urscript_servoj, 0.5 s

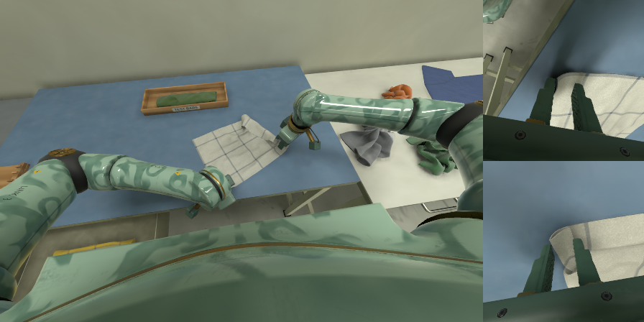R joints 67 52 -87 109 87 -84 52, 436 -225 890, 13 8 -99, -55 84 0, 26. L joints 63 20 -102 125 70 -112 78, 298 24 884, 32 -8 -95, 88 40 26, 22. Torso joints 385. Base. Camera 114 -10 1403, 47 -7 -88, -15 -99 0
servoj([1.1751, 0.8995, -1.5188, 1.9044, 1.5254, -1.4643, 0.9026]) # right
rq_move(196) # right
servoj([1.0958, 0.3443, -1.7847, 2.1891, 1.2146, -1.9504, 1.3615]) # left
rq_move(203) # left
set_torso([0.385])
set_base([0.000, 0.000, 0.0000])

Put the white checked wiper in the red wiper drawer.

servoj([1.1815, 0.9046, -1.5167, 1.9096, 1.5343, -1.4701, 0.9027]) # right
rq_move(189) # right
servoj([1.3761, 0.2494, -2.0317, 2.1942, 1.2227, -1.7101, 1.4900]) # left
set_torso([0.384])
